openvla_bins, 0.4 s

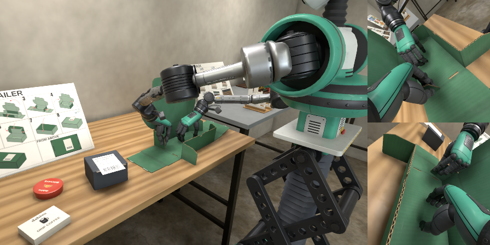R 23 81 1200, -9 93 36, -85 12 -51, 49, tips 14 16 124, 21 79 125, 4 79 125, -12 80 122, -28 82 109. L -92 87 1095, -7 93 37, -71 21 -67, 0, tips 15 -39 124, 23 -50 126, 6 -51 123, -10 -44 56, -21 -40 53. Base. Camera 1308, 6 -93 -36

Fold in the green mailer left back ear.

130 118 126 127 132 129 145 128 128 128 128 128 128 128 128 128 128 128 128 128 128 128 128 128 128 128 128 128 0 128 128 128 128 128 128 128 128 128 128 128 128 128 127 127 128 128 128
